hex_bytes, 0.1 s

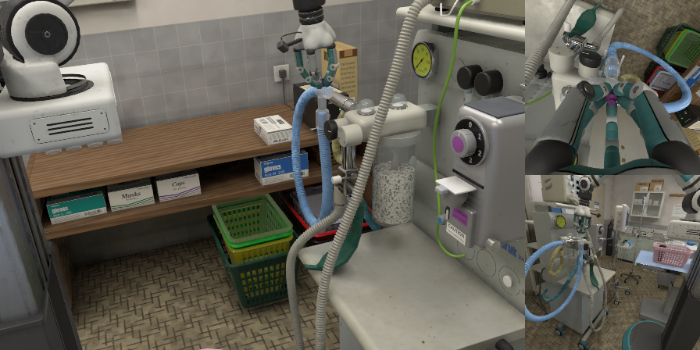R 123 335 1280, 11 99 7, 32 -11 94, 17, tips 0 -16 149, 14 -4 147, 9 13 148, -11 14 148, -16 -5 149. Camera 1521, -3 42 91, 100 7 0

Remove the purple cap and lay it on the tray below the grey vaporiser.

7FD7FE7EA7EC81B729FCB8008157F37DD8067E57D67C47EA82B7C87EB8458157E7
